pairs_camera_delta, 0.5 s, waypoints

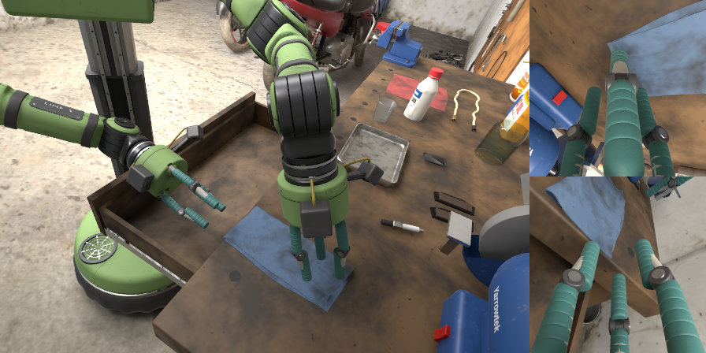R -93 57 516, 79 56 -23, 19 -59 -79, 37. L 81 124 423, 18 88 45, -80 -13 58, 39. Camera 1315, 13 -72 -68

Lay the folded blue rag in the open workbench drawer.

R: position x=-53 y=-7 z=-51 rotation rx=+36.8 ry=+10.0 rz=+4.2 grip=+16 | L: position x=-76 y=-45 z=+53 rotation rx=+0.0 ry=+0.0 rz=+0.0 grip=-3
